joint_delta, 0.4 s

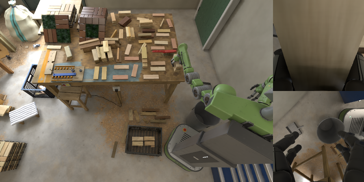R joints -6 6 69 41 111 158 -63, 559 -147 885, 0 0 -100, -100 0 0, 90, tips 18 -53 147, 18 53 147, -18 53 147, -18 -53 147. L joints 43 45 15 44 133 131 35, 515 599 824, 0 0 -100, -58 81 0, 44, tips 19 30 146, 18 -30 146, -18 -31 146, -18 29 146. Torso joints 623. Base. Camera -530 438 2091, 38 24 -89, 55 -83 2

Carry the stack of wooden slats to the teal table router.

R500499501501500500500501t500500500i500501500m500501500r500499500 L432432562550443582511485t500473490i500536486m500537485r500465486 B500500500
